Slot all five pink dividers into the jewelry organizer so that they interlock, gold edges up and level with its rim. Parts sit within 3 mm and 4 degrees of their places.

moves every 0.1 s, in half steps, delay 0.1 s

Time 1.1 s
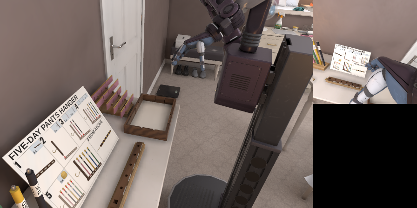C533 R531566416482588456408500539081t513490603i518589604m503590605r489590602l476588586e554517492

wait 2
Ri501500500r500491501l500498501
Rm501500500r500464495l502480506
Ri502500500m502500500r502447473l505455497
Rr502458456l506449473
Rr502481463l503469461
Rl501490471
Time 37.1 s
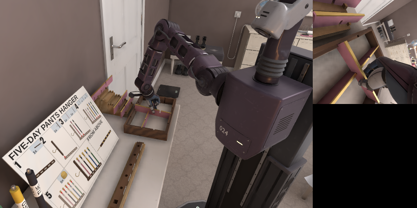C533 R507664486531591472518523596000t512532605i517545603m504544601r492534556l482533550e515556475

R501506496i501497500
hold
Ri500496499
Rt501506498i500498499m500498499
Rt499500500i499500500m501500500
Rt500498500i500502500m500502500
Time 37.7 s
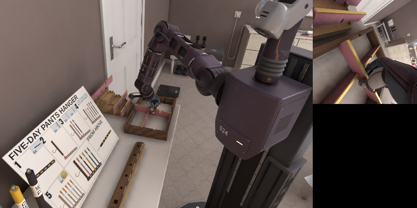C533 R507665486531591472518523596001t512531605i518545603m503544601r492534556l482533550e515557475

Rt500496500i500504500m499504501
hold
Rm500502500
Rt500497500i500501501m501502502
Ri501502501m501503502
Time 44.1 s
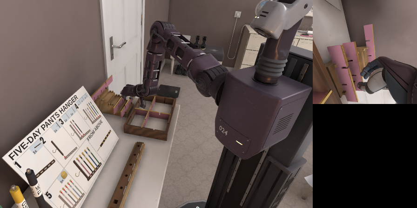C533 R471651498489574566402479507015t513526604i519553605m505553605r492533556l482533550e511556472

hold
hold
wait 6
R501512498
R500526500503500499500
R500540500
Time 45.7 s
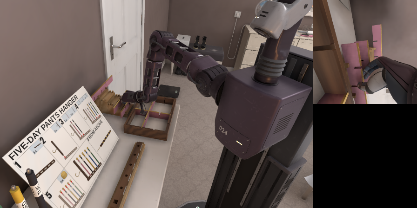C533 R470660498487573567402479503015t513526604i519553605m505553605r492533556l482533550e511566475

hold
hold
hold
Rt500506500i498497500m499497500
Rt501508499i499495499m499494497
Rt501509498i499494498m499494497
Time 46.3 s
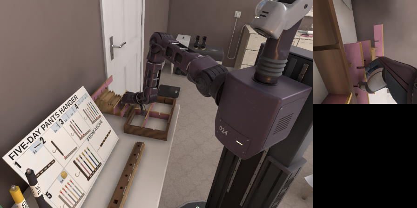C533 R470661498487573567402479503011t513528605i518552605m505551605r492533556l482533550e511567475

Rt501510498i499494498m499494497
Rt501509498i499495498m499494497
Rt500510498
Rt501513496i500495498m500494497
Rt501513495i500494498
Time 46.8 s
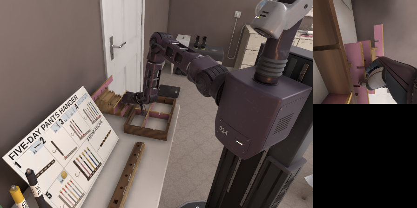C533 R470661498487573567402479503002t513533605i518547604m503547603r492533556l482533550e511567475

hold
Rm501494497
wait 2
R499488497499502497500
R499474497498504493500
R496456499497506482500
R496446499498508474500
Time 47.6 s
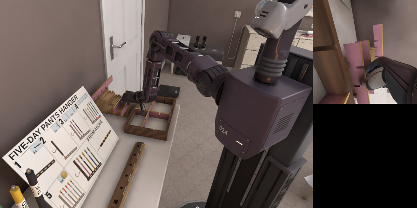C533 R470660498489574566402481505001t513533604i518547604m504547603r492533556l482533550e511565475

R496446499497508472500e491426470
R499456497496508473500
R499474497496506482500
R499488497
hold
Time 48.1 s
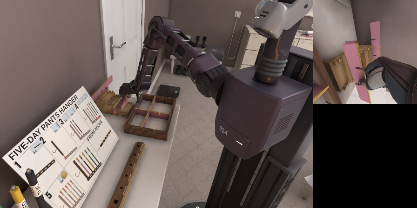C533 R470649498508576564401501511000t514533604i518547604m504546602r492533556l482533550e509550469

hold
hold
hold
R507492492502492501500
R516484484502482501500
R526480473501470503500
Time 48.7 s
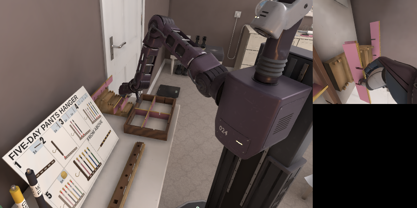C533 R470649498508576564401502510000t514533604i518547604m504546602r492533556l482533550e510549469

R535484465501462503500
R542490457502454501500
R546496452502450501500
R549498449502446501500
R549500449501444498500
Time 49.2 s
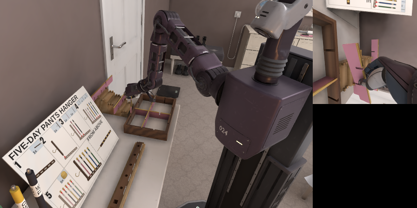C533 R477646490486575565402501478000t514533604i518547604m504546602r492533556l482533550e515545470

R547500453501442496500e506498502
R547500454501440496500
R549500455502438494500
R548500457500438494500
R547502459501438492500
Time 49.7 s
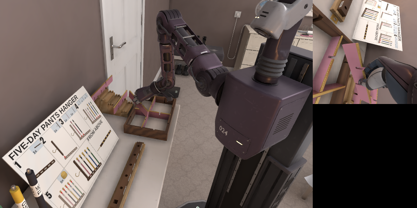C533 R488646479459575552424503436000t514533604i518547604m504546602r492533556l482533550e517544471

R549508461499438491500
R548514463499438489500
R544518468499442491500
R536522474501450492500
R527524482500460494500
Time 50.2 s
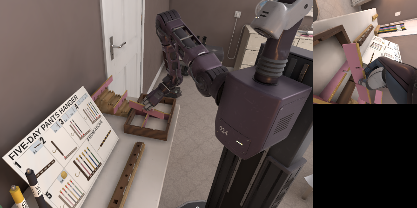C533 R499648469444579527464507407000t514533604i518547604m504546602r492533556l482533550e516546471

R516524489499470496500
R506522494499480497500
R501514496500488500500
hold
hold
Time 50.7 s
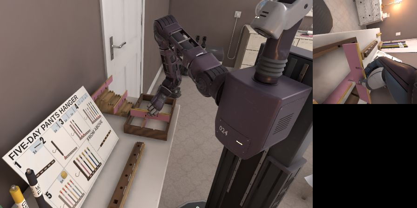C533 R503653466442580513487507401000t514533604i518547604m504546602r492533556l482533550e514551472

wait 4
R501500498
hold
hold
R501496498499500497500
R501496498499498496500
R501498498
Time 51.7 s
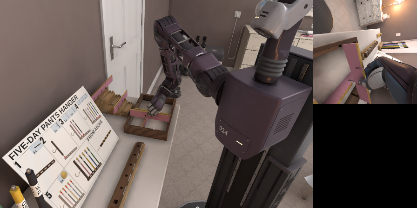C533 R503653466442580513488507401000t514533604i518547604m504546602r492533556l482533550e514551472

R501506498
R501510498
R501514498
R496512499
R496508499
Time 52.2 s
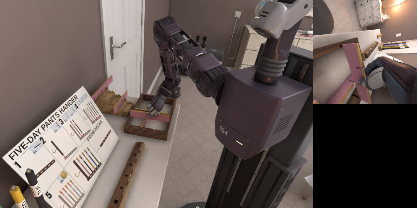C533 R503655466443581512489507401000t514533604i518547604m504546602r492533556l482533550e514552473

R496506499
R499508497499500502500
R501510496
R503510497501500504500
R504506499
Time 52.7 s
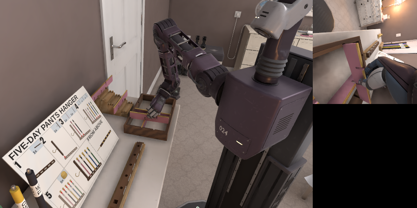C533 R502657466442581512489506401000t514533604i518547604m504546602r492533556l482533550e514555474

R503504499
hold
hold
hold
R501504498
R501512498501500503500
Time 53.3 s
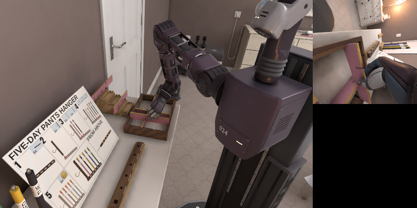C533 R503658466441580512489507401000t514533604i518547604m504546602r492533556l482533550e514556474

R501522498
R501526498
R501528498
R499528497
hold
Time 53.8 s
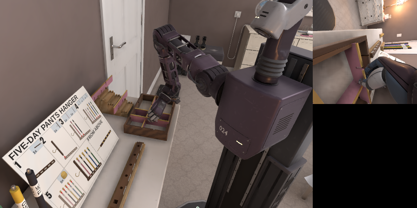C533 R503663466440579513488507401000t514533604i518547604m504546602r492533556l482533550e514561476

R501508498
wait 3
Rt500506498i500497499m500498499
Rt501500500i500499500m500499500
Rt500498500i500502500m500502500
Rt500497500i500504500m500504500
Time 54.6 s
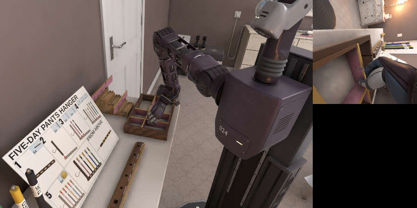C533 R503665466440579513488507401002t514532605i518547604m503546602r492533556l482533550e514563476

hold
Rt500497500
Rt500496500i501500501m501501502
R499488497t499496500i501501501m501502502
R499468497i501501501m501502502
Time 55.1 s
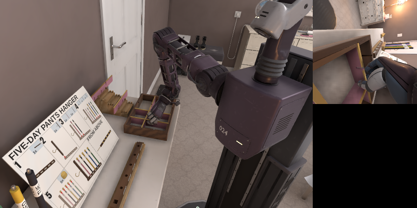C533 R503666467440579513488507401010t514528605i518551604m504550603r492533556l482533550e514564476

R491446501500504500500m501502501
R479430506500512500500i501501500m501502501
R458422513499524497500
R437420523499534497500
R422426531500542500500
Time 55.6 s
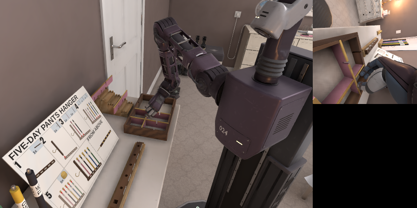C533 R499653468442580517481507402015t513526605i520552605m505553605r492533556l482533550e514551472

R415434535501548504500
R411442540499550510500
R410448542496550518500e506474487
R411454546492548523500
R413460545487548527500
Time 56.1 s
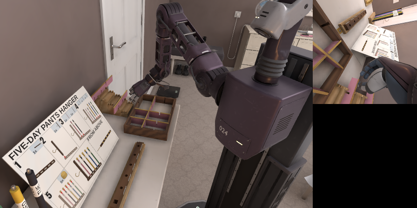C533 R479638478449578537446504416015t513526605i520553605m505553605r492533556l482533550e516537466

R413466547480548527500
R415472547473548523500
R415478547467548516500
R413486545463552509500
R412492542464554501500
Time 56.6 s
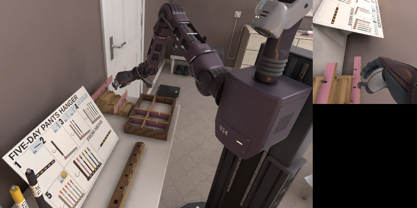C533 R458630490451576543419479445015t513526605i520553605m505553605r492533556l482533550e518539469

R411498538468554494500e489536513
R418502532473552493500e475536504
R427506524481548494500e456532487
R442512516487540494500e438526471
R454514510493532496500
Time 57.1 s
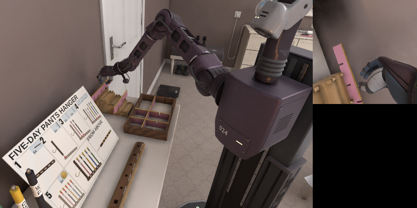C533 R439630499471587539404473491015t513526605i520553605m505553605r492533556l482533550e514546470

R470516507496524499500
R482512504500518500500
R491510503502512501500
hold
hold
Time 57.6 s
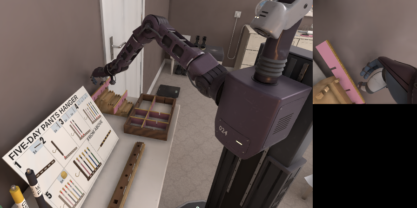C533 R432633501481589541404475510015t513526605i520553605m505553605r492533556l482533550e503549463

hold
hold
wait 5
R503510497
R503524497500498500500
R503538497
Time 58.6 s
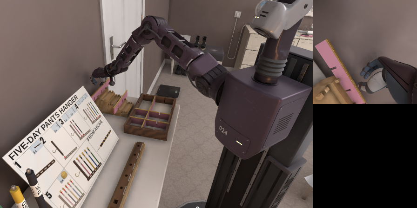C533 R432634501481589541404474511015t513526605i520553605m505553605r492533556l482533550e503550462

R501542498
R501536496
R501526498
R503514497
R503508499
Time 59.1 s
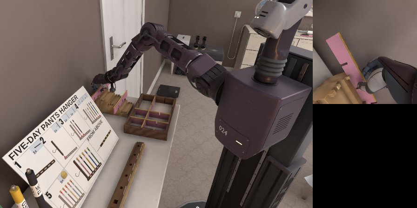C533 R432643501481589541404475510015t513526605i520553605m505553605r492533556l482533550e502556465

hold
hold
hold
Rt500505500i498497500m499497500
Rt501508499i498495498m499494497
Rt501509498i498494498m499494497
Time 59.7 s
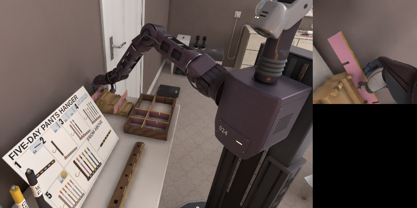C533 R432644501481589541404475510011t513528605i519551605m505551605r492533556l482533550e502558466

Rt501510498i499494498m499494497
Rt501509498m499495498
Rt500509498i500496499m499495497
Rt501512496i500495499m500494497
Rt501513496
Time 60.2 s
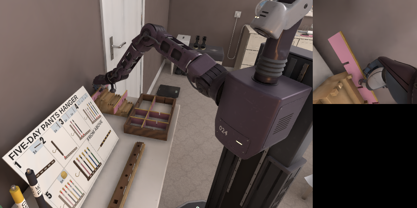C533 R432643501481589541404475510002t513533604i518547604m503547602r492533556l482533550e502558466

Ri500494498m501494497
hold
hold
R499488497499502497500
R499474497498502493500
R498456499497502482500
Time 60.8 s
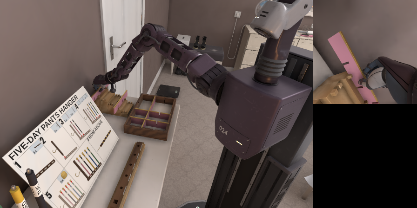C533 R432643501481589541404475511001t513533605i519547604m503547603r492533556l482533550e502557465

R498446499496500473500
R496446499496500469500
R499454497495500471500
R499470496498500480500
R501486498499500491500
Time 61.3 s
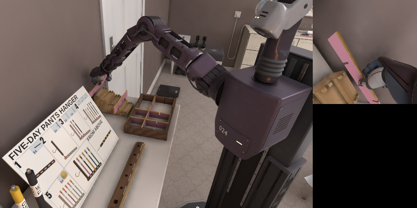C533 R432632501499593538401494512000t514533605i519547604m504546602r492533556l482533550e498548457

hold
R503500499
hold
hold
hold
